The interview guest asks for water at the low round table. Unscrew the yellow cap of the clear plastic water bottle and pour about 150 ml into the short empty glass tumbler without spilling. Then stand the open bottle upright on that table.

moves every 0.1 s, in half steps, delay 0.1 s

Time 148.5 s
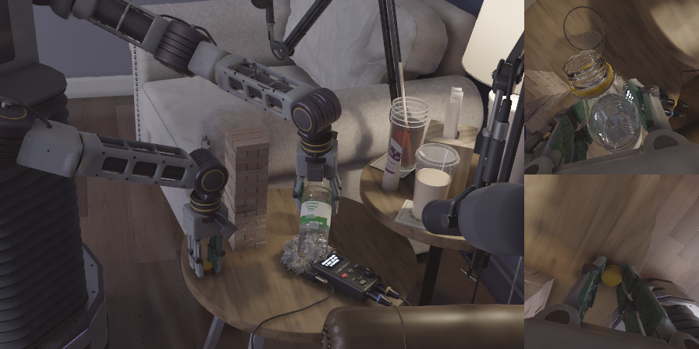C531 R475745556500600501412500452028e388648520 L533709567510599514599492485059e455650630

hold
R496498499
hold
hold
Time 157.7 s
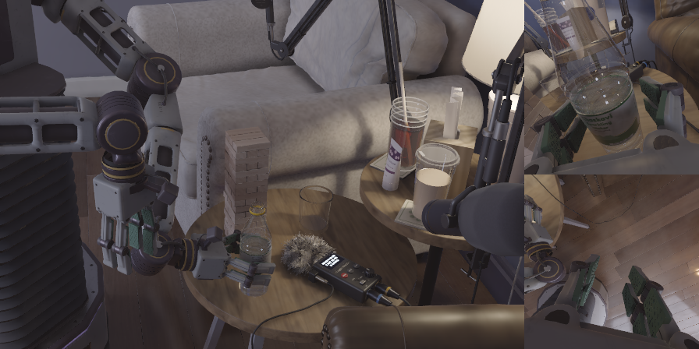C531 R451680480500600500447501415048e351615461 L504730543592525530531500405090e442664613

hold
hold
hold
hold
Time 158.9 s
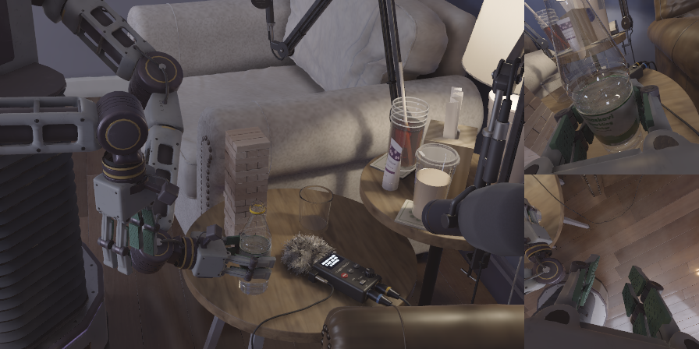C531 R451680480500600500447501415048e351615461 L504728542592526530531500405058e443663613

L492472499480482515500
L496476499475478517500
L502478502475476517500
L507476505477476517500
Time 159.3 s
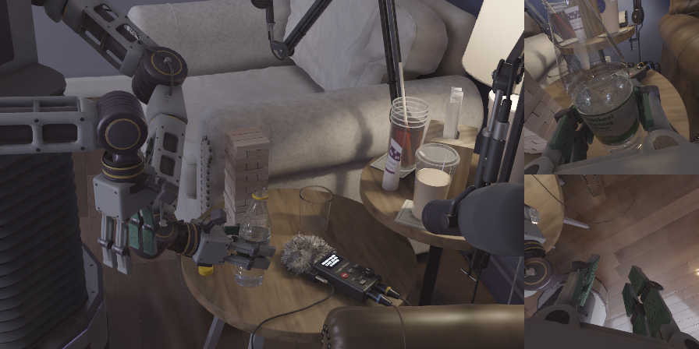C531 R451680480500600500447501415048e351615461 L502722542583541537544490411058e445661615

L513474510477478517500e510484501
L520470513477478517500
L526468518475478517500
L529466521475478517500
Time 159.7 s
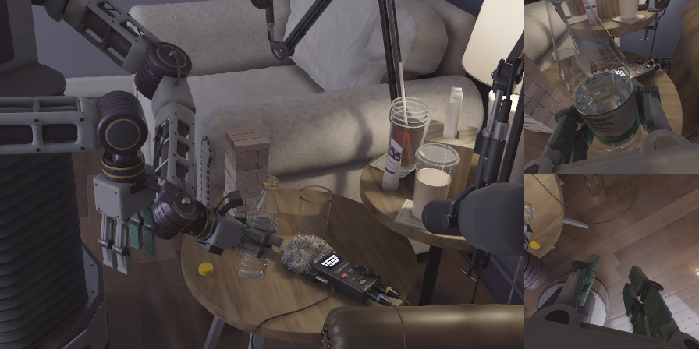C531 R451680480500600500447501415048e351614461 L505718544572555542558484420058e447658616

L535464523475478517500
L539464526477476519500
L540466530477478519500
L540468530475478517500
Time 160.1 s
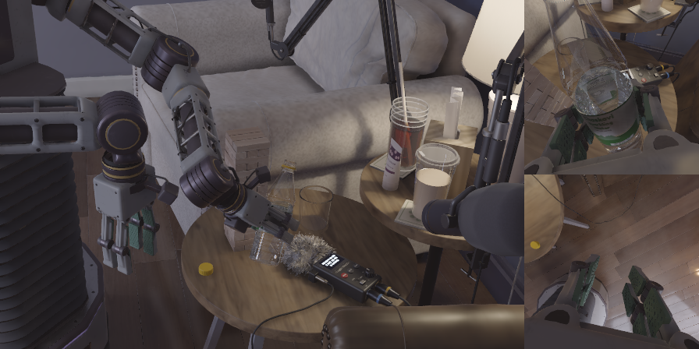C531 R451680480500600500447501415048e351614461 L512711548557571541573480435058e450655620

L540470532476478515500
L539474534477478517500
L539480534477478517500e511480510
L537486534475476517500
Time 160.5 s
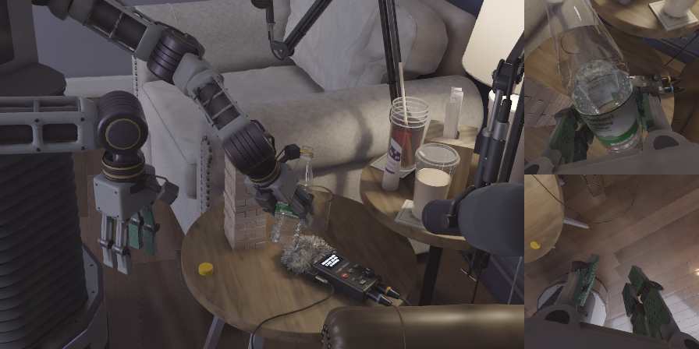C531 R451680480500600500447501415048e351614461 L521706554540584536585480451058e453653625

L533492533475476517500
L527500534475478517500
L525506534477480517500
L520510529480482515500
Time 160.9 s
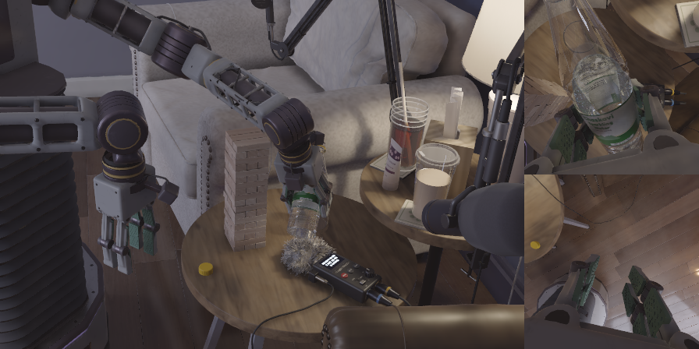C531 R451680480500600500447501415048e351614461 L529706561523594526594485470058e455650628

L515510522482484511500
L508506515487488508500
L502500510493492505500
L501496506
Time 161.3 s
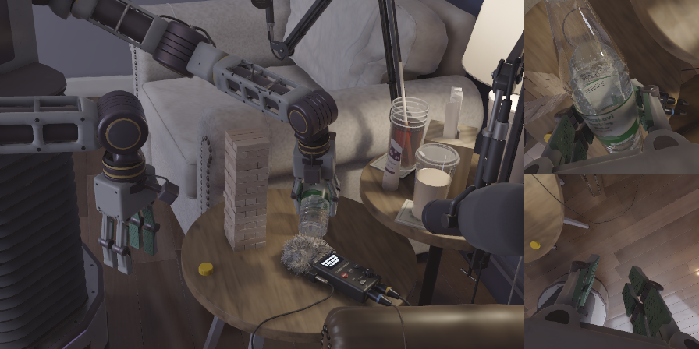C531 R451680480500600500447500415048e351614461 L533709566511598515598492482058e455650630

hold
hold
L496494499498500500500
hold
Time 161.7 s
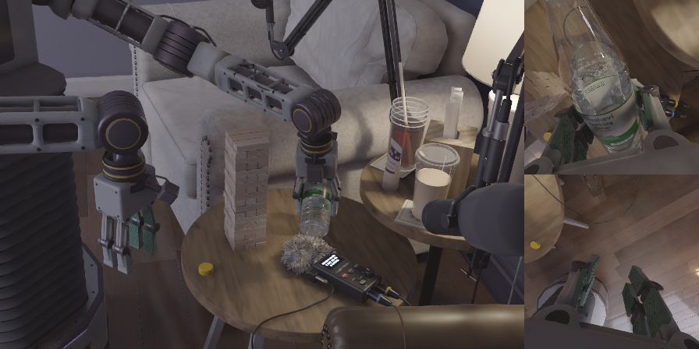C531 R451680480500600500447501415048e351614461 L533709567510598515598492484058e455650630

L498494502
L498494502
L494500501496500499500
L490508499492500501500
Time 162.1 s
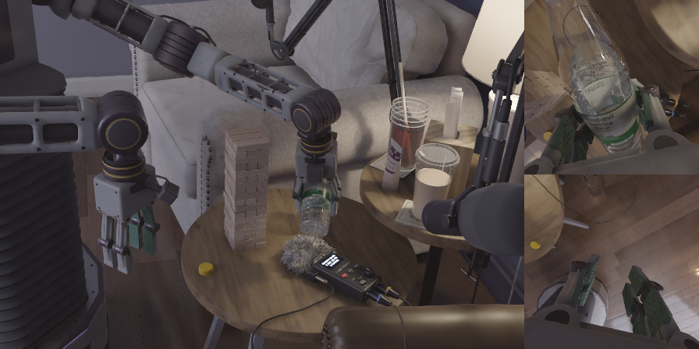C531 R451680480500600500447501415048e351614461 L533709567510599514598492484058e455651631

L490518497488500502500
L493526495484500502500
L497530495480500501500
L497528495480500501500
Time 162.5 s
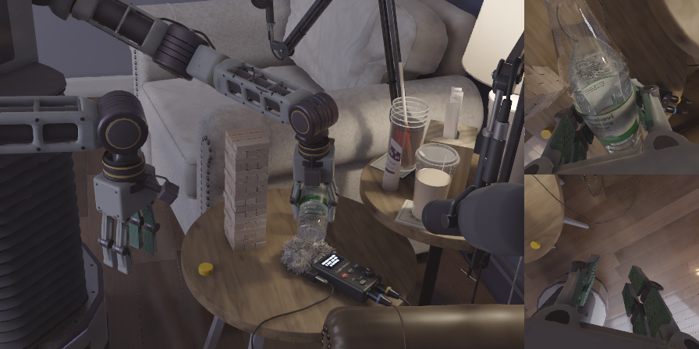C531 R451680480500600500447501415048e351614461 L532714566509599506599492485058e454654634

L498522498482500501500
L496516497482500501500
L498508500484500502500
L498500502486500502500
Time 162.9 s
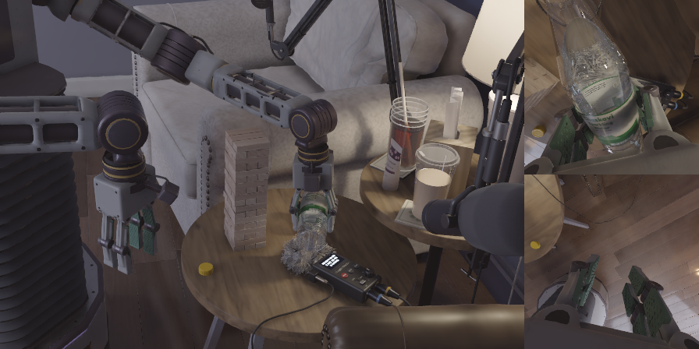C531 R451680480500600500447501415048e351614461 L532720565507599490599491486058e452659639

L498496502488500502500
L498496502488500500500
L498496502490500500500
L497498504494500501500e502498502
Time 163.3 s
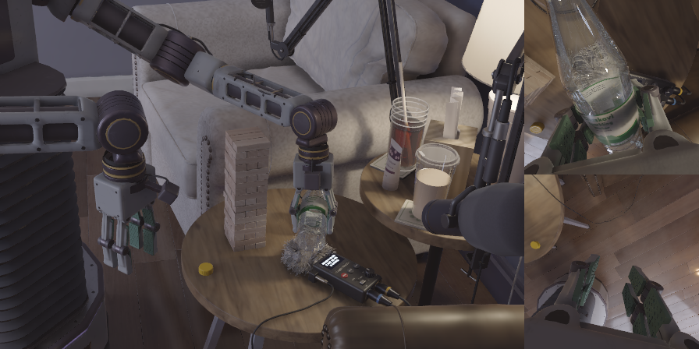C531 R451680480500600500447501415048e351614461 L532721565506598481599491487058e451661643

Le504494499
L498494502498500500500
L496494499
L498494500498500500500
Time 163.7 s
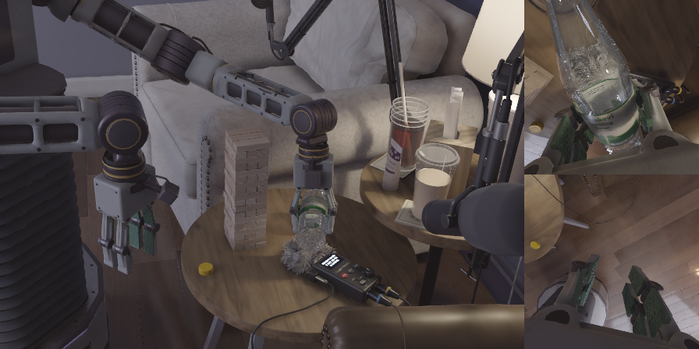C531 R451680480500600500447500415048e351615461 L532721565506598479599491487058e452661644

L498492500498500500500
L498492502498500500500
L498492502498500500500
L498492502498500500500
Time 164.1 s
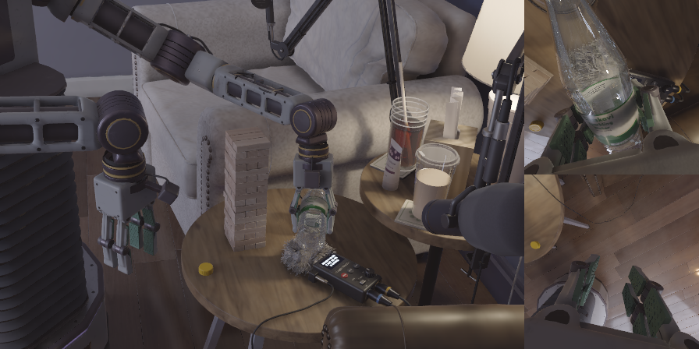C531 R451680480500600500447500415048e351615461 L532721565506597477599491487058e452661645

L498492500498500500500
L498492500498500500500
L498492502498500500500
L498490502498500500500
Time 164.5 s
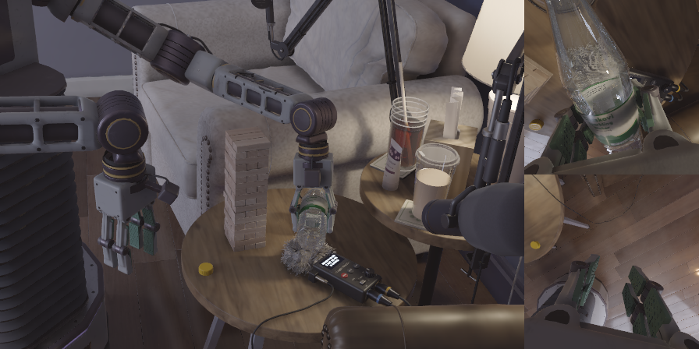C531 R451680480500600500447500415048e351615461 L532721565506597476599491487058e452662645

hold
L498492502498500500500
hold
L498492502498500502500
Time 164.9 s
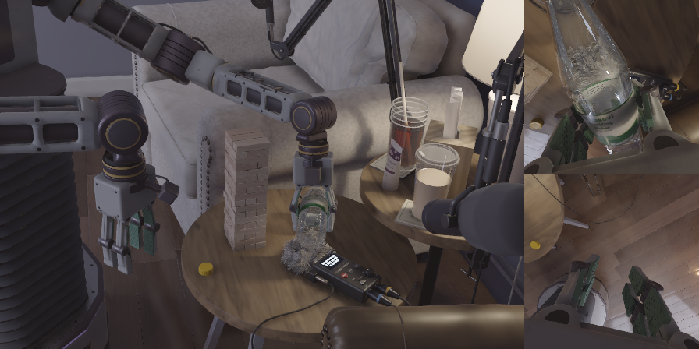C531 R451680480500600500447500415048e351615461 L532720565506597475599491488058e451662646

hold
L498492500498500500500
hold
L498492502498500500500
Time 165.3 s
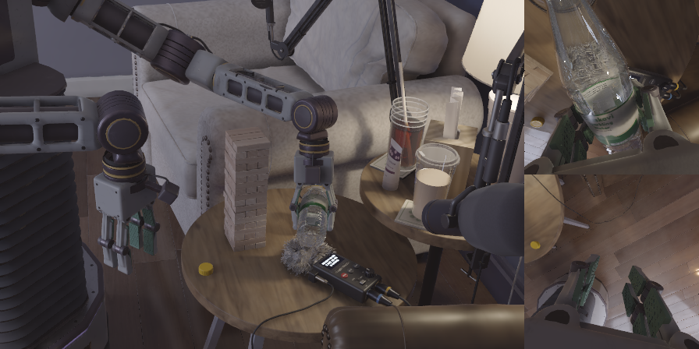C531 R451680480500600500447500415048e351615461 L532720565505596473599491488058e451662646

hold
L498492502498500500500
hold
L498492500498500500500
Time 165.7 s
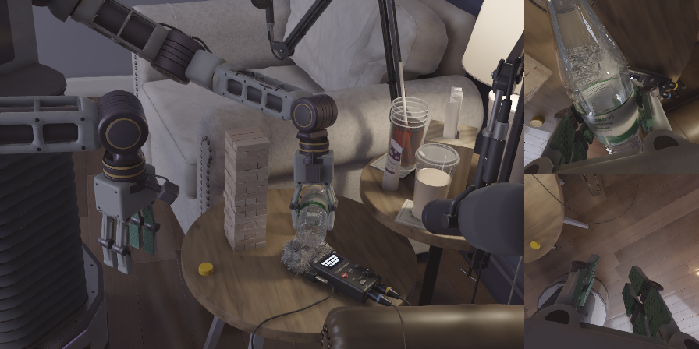C531 R451680480500600500447500415048e351615461 L532719565505596472599491488058e451662647

L498492500
L498492502498500500500
L498492502
hold
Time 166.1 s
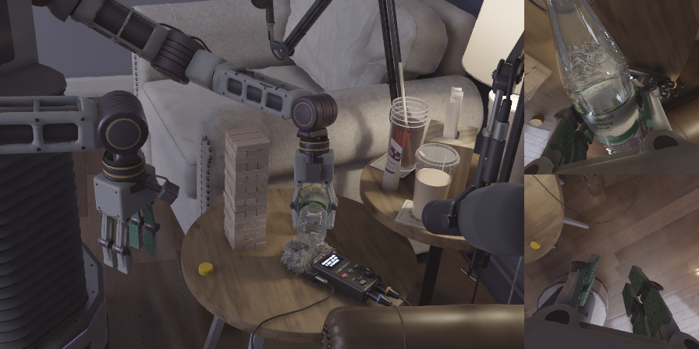C531 R451680480500600500447500415048e351615461 L532719565505595471599491488058e451662648

L498494500
L498498500502500500500
L498500500504500499500
L496502499508500499500
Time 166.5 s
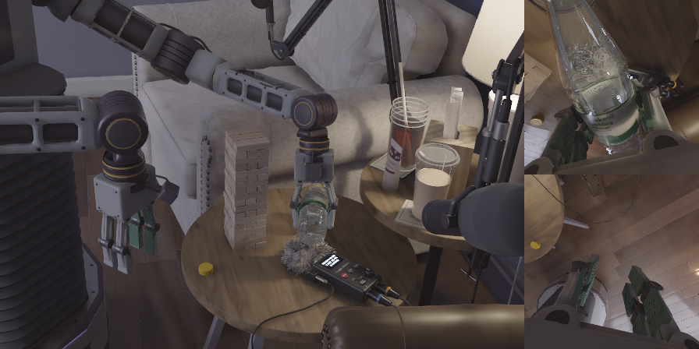C531 R451680480500600500447500415048e351615461 L532719565505596471599491488058e451662647

L496504499514500498500
L498504498521500497500
L498498500523500497500
L496488499523500497500
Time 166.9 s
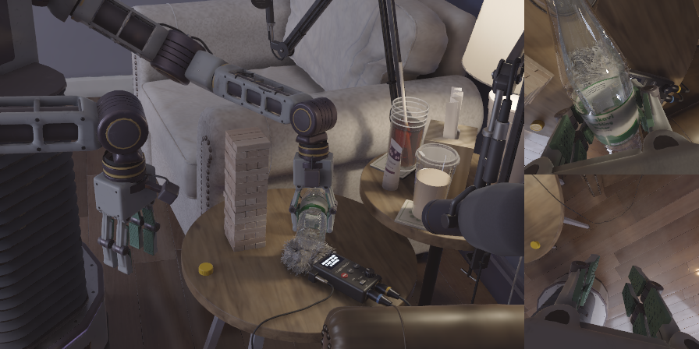C531 R451680480500600500447500415048e351615461 L532721565506598481599491487058e452661643

L498476502523500497500
L498468502523500497500
L499468504519500497500
L499476504512500498500
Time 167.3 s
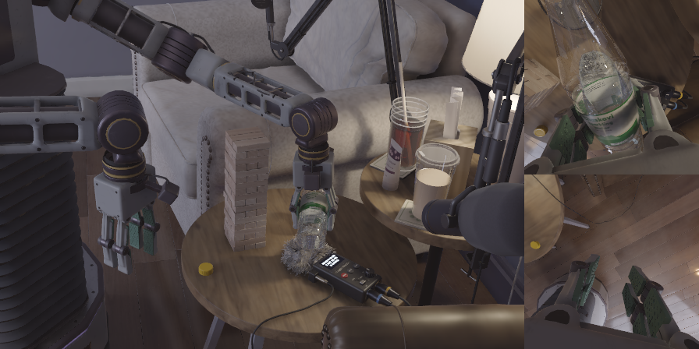C531 R451680480500600500447500415048e351615461 L532717565508600497599492486058e454657637

L497486504
hold
L498494502
hold
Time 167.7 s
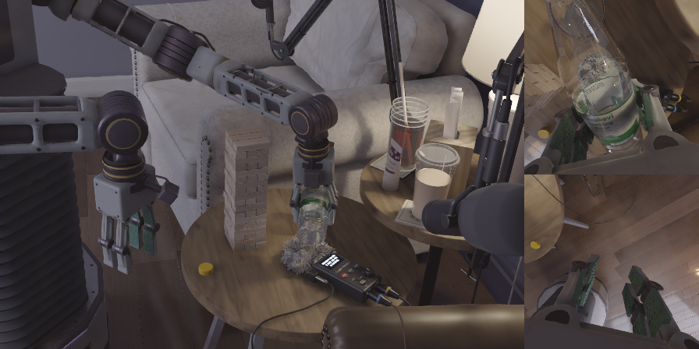C531 R451680480500600500447501415048e351615461 L532715566509600503599492485058e454655635

hold
hold
hold
L496494499
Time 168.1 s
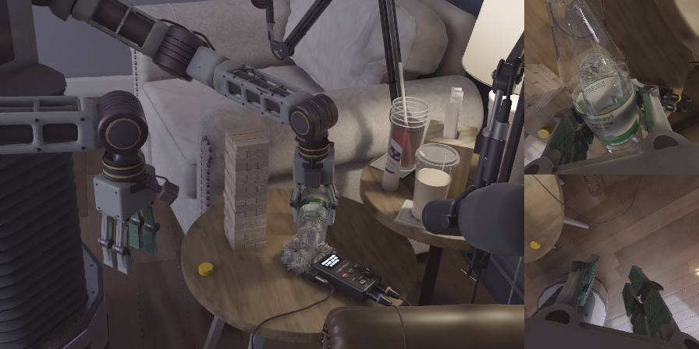C531 R451680480500600500447501415048e351615461 L532715566509600503599492485058e454655635

hold
hold
hold
L494492497502502498500
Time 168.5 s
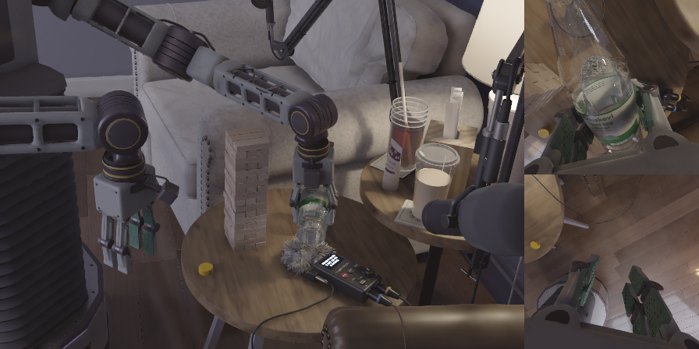C531 R451680480500600500447501415048e351615461 L532715566509600503599492485058e454655635

L491490493507504495500
L484484485511510492500
L477478478516514488500
L472474473520518485500
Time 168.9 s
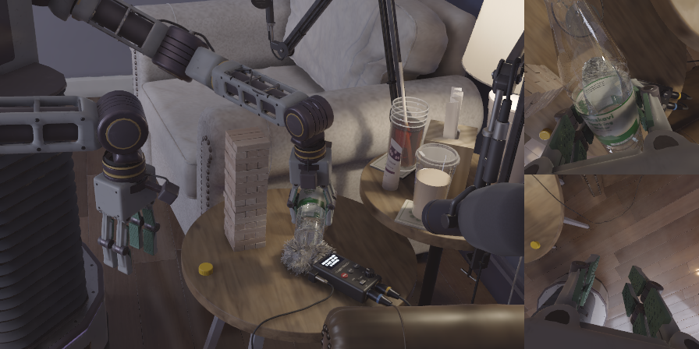C531 R451680480500600500447500415048e351615461 L530714564512599507598489481058e454655634

L466476469523520481500
L463480466525520482500e498492473
L461484464525520482500
L461490466525522482500
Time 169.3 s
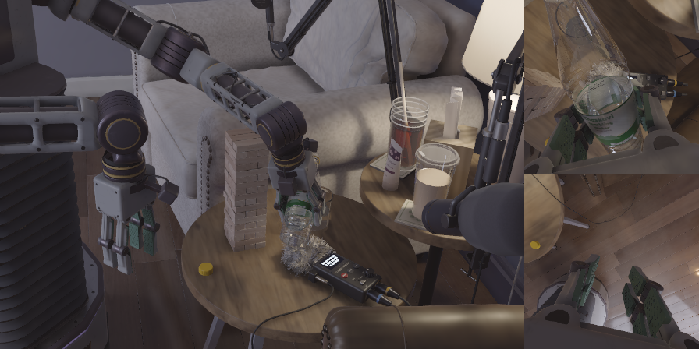C531 R451680480500600500447501415048e351615461 L524710558526594520592482466058e454655632

L458496467525522482500
L458500469525520483500
L458504467525520483500
L460510472525522482500
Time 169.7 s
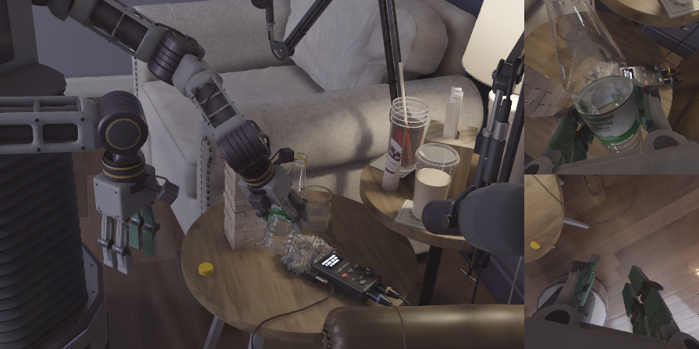C531 R451680480500600500447501415048e351614461 L515709550545583533581478446058e452655625

L461514474525522482500
L463516478523520481500
L467516479523520481500
L470518483525520483500e486504470
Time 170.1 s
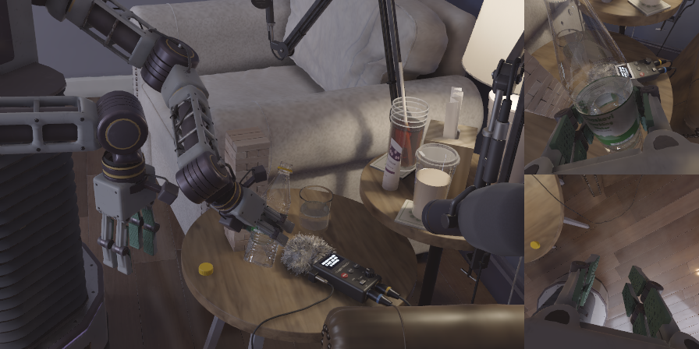C531 R451680480500600500447501415048e351614461 L508713545559571538570478432058e449657621

L474520486525522483500
L479518489525522482500
L483520493525520482500
L488516498523520481500
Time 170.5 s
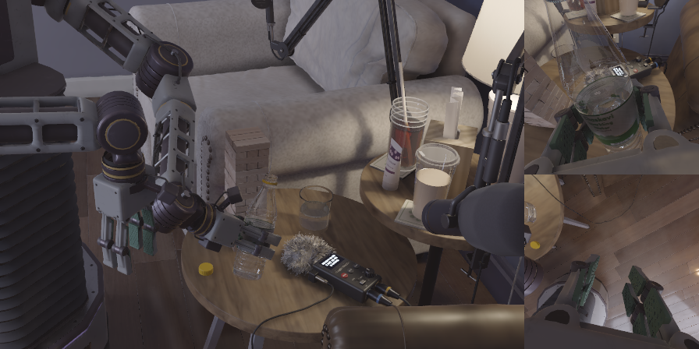C531 R451680480500600500447501415048e351615461 L503718541574555539555483418058e447659616

L494516501523522483500
L499516504525522482500
L503516507525520482500
L508520511520518485500
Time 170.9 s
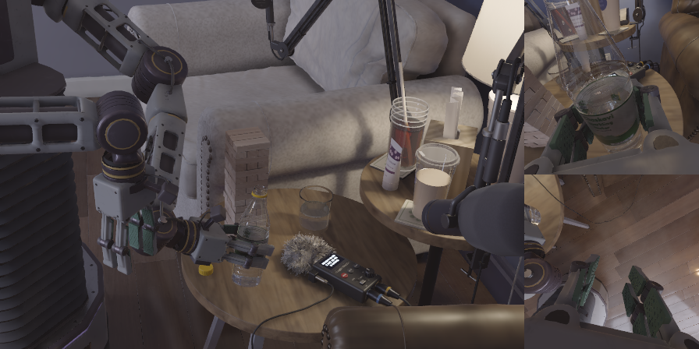C531 R451680480500600500447501415048e351615461 L502722541587534534538494408058e444662614

L512526514514512490500e491508495
L510528512507506495500e489508490
L505520505
L501514504
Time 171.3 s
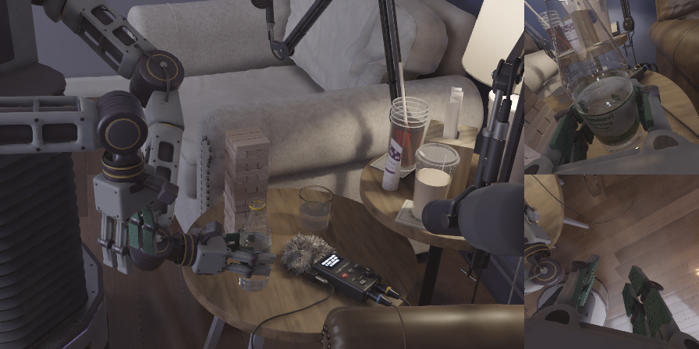C531 R451680480500600500447501415048e351614461 L504728543592525530531500405058e443663613

L499504504500500500500
hold
L500498502
hold
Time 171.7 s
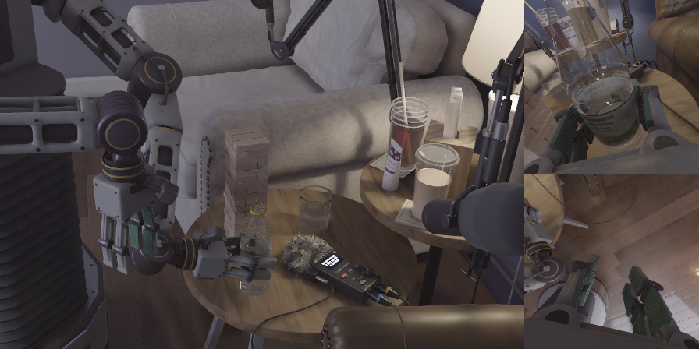C531 R451680480500600500447501415048e351615461 L504730543592525530531500405058e442664613

hold
R500498502 L500498502500500500531
hold
hold
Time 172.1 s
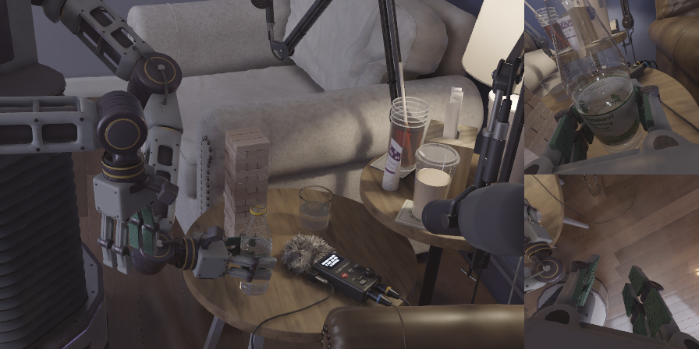C531 R451680480500600500447501415048e351615461 L504730543592525530531500405060e442664613

hold
hold
hold
hold
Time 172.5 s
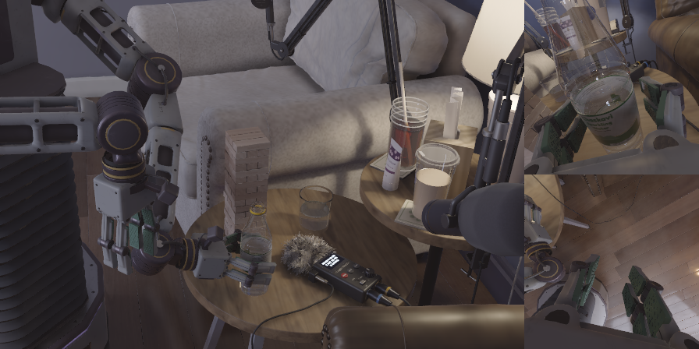C531 R451680480500600500447501415048e351615461 L504730543592525530531500405090e442664613

hold
L498496500
L490496499
L479496495
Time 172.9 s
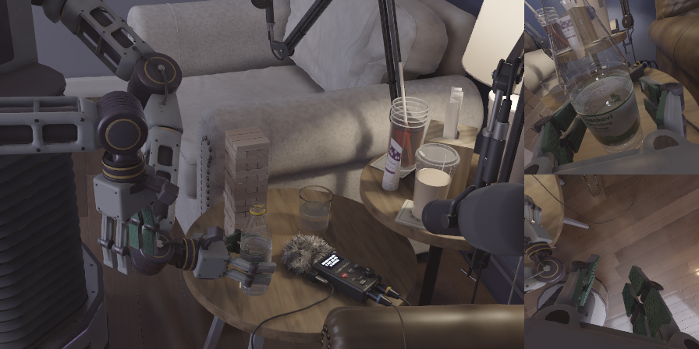C531 R451680480500600500447501415048e351615461 L504730543592525530531500405090e442664613

L461494488
L444492483
L427490477
L413486473e482506475
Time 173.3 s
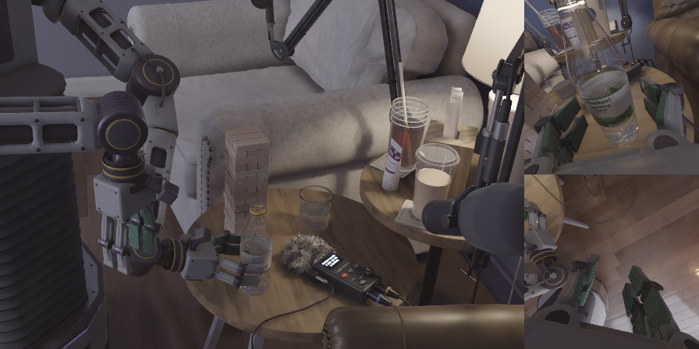C531 R451680480500600500447501415048e351615461 L495729540592525530531500405090e440666611

L415478473e484502473
L429476477e485502478
L449480486e487502482
L469486491
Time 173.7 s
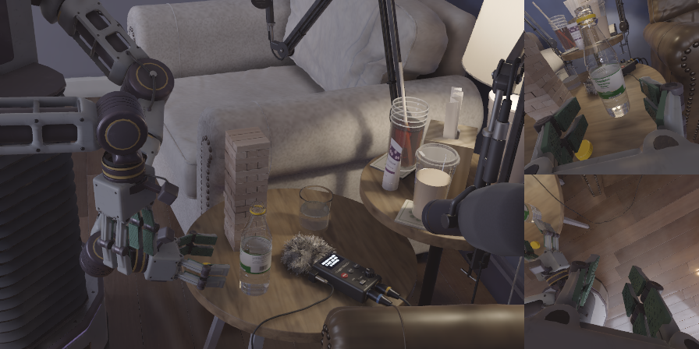C531 R451680480500600501447501415048e351615461 L480726535592525530531500405089e438666608

L486492498
hold
L500496502
hold
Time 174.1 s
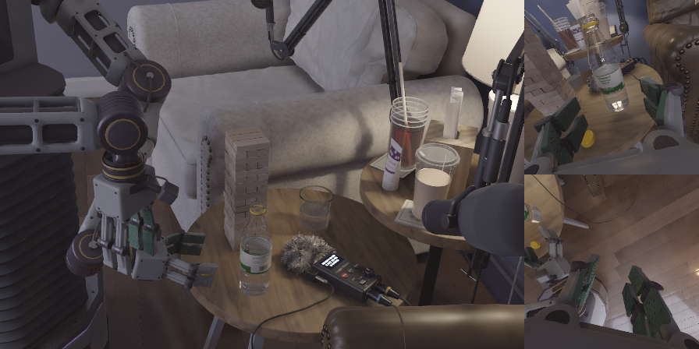C531 R451680480500600500447501415048e351615461 L475725534592525530531500405089e437666607

hold
hold
L502498502
hold
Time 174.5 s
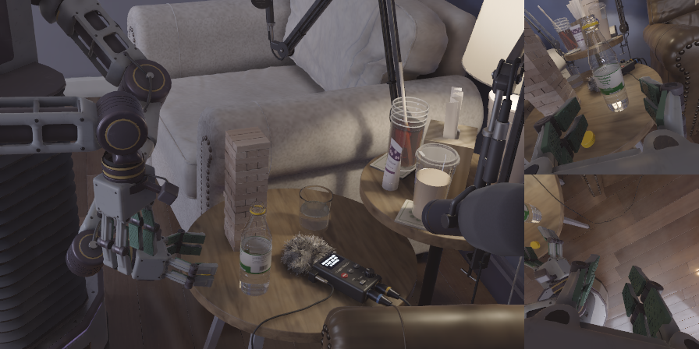C531 R451680480500600500447501415048e351615461 L475725534592525530531500405089e437666607

hold
hold
hold
hold
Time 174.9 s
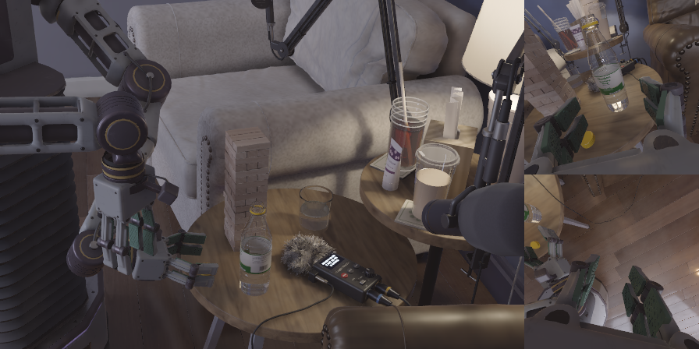C531 R451680480500600500447501415048e351615461 L476725534592525530531500405089e437666607

hold
hold
hold
hold
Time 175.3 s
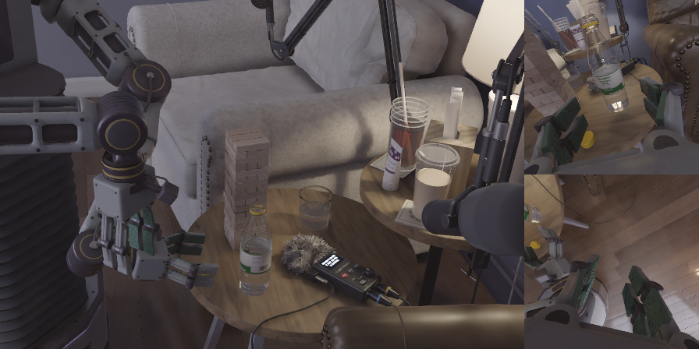C531 R451680480500600500447501415048e351615461 L476725534592525530531500405089e437666607

hold
hold
hold
hold
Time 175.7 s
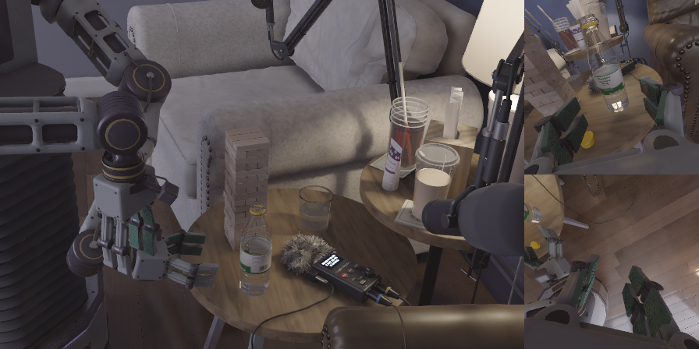C531 R451680480500600500447501415048e351615461 L476725534592525530531500405089e437666607

hold
hold
hold
hold
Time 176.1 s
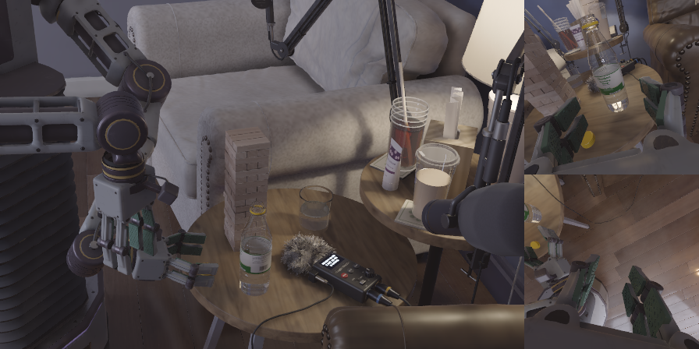C531 R451680480500600500447501415048e351615461 L476725534592525530531500405089e437666607

done
